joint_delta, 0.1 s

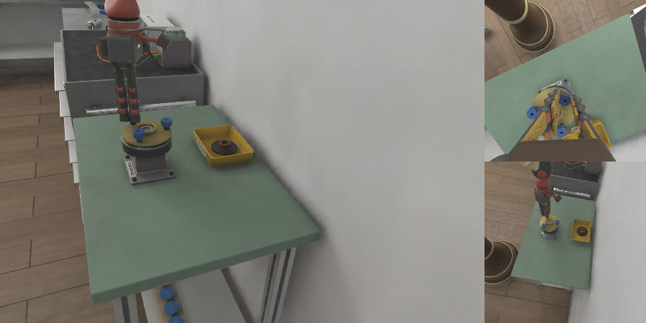R joints -26 29 32 78 1 41 -144, 597 281 141, -1 0 -100, 17 99 0, 23. Torso joints 407. Camera 662 -508 507, 22 81 -54, 97 -21 9

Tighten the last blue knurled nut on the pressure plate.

R500500500500499500501478
